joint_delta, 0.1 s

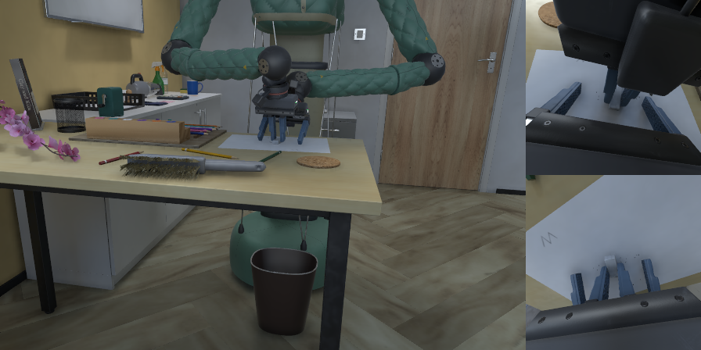R joints 33 16 -59 87 48 -98 65, 637 36 759, -24 4 -97, -18 -98 0, 16. L joints 17 32 -63 107 -13 -60 64, 634 42 756, 73 -14 -67, -18 -98 0, 109. Torso joints 858. Base. Camera 1739 188 958, -95 -17 -27, -18 98 2

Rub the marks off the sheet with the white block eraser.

R502493498494498499502484 L502497497488511501497501 T499 B500500499
